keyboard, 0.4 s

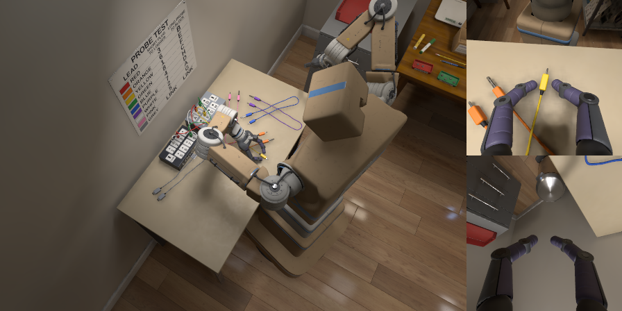R 346 1232 1058, -17 80 58, -96 0 -28, 21, tips 0 -19 146, 0 18 146. L 104 1374 660, 65 71 -29, -40 0 -92, 24, tips 0 21 146, 0 -20 146. Base. Camera 1389, -2 90 43, 100 2 0

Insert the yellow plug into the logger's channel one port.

R> x1 L> x9 thumb 0 -4 0 index 0 5 0
